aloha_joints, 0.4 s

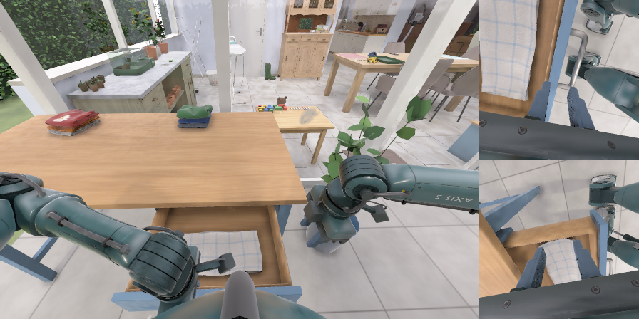R joints 86 59 -97 132 -99 74 -18, 341 -172 889, 6 16 -99, -100 -3 -7, 42. L joints 73 36 -102 144 60 -89 22, 228 102 837, 7 -2 -100, -100 -2 -6, 27. Torso joints 367. Base. Head 0 39. Camera 115 0 1306, 78 0 -63, 0 -100 0
[1.272, 0.624, -1.784, 2.513, 1.046, -1.547, 0.376, 0.25, 1.505, 1.036, -1.689, 2.310, -1.728, 1.292, -0.321, 0.38, 0.367, 0.000, 0.000, 0.000, 0.001, 0.683]

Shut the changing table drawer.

[1.217, 0.453, -1.801, 2.496, 1.022, -1.625, 0.524, 0.22, 1.526, 1.146, -1.660, 2.304, -1.651, 1.305, -0.447, 0.38, 0.367, 0.000, 0.000, 0.000, 0.001, 0.684]
